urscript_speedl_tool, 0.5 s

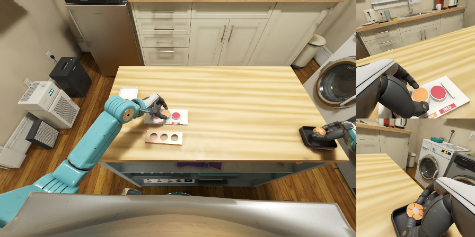R 546 510 262, -27 88 40, 83 0 55, 19, tips 18 23 106, 17 70 108, 6 44 68. L -56 517 357, 52 85 -2, -4 0 -100, 19, tips 15 -24 124, 15 -70 125, 6 -45 64. Camera 555, 0 85 53, 100 0 0

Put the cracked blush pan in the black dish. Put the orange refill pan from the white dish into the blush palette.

speedl(in_tool([-0.010, 0.013, -0.003, -0.01, 0.00, 0.02]), a=5) # right
rq_move(213) # right
set_thumb([0.000, 0.000, 0.000]) # right
set_index([0.000, 0.000, 0.000]) # right
set_middle([0.000, 0.000, 0.000]) # right
speedl(in_tool([0.000, 0.000, 0.000, 0.00, 0.00, 0.00]), a=5) # left
rq_move(245) # left
set_thumb([0.000, 0.000, 0.000]) # left
set_index([0.000, 0.000, 0.000]) # left
set_middle([0.000, 0.000, 0.000]) # left
